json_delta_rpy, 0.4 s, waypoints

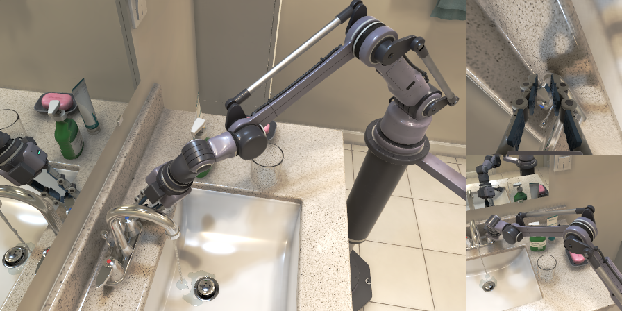R 671 -176 54, 40 -38 -83, -12 88 -46, 20. Camera 799 312 751, -41 -54 -74, -81 59 2

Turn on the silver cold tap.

{"arm": {"grip": 0.40}}
